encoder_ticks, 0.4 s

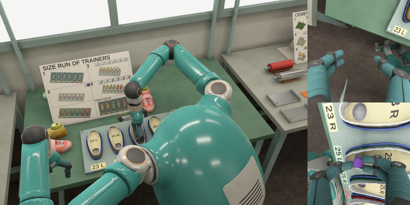R joints 124 45 -81 124 108 -72 133, 299 22 43, -23 13 -96, 84 -48 -27, 18, tips 0 -20 129, 12 15 130, -12 15 131. L joints 129 131 -81 132 -67 99 -73, 304 418 147, 1 0 -100, -24 -97 0, 72, tips 0 45 146, 12 -44 147, -12 -44 146. Torso joints 348. Base. Camera -346 556 1015, 53 -51 -67, -71 -70 -2
3463,2555,1130,3457,3282,1230,3563,18,0,-20,129,12,15,130,-12,15,131,3518,3542,1131,3553,1285,3176,1216,72,0,45,146,12,-44,147,-12,-44,146,348,0,0,2048

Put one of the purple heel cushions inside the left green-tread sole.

3450,2549,1118,3458,3261,1238,3566,3,0,-18,129,12,13,129,-12,13,130,3518,3542,1131,3553,1285,3176,1216,73,0,45,146,12,-45,147,-12,-44,146,348,0,0,2048
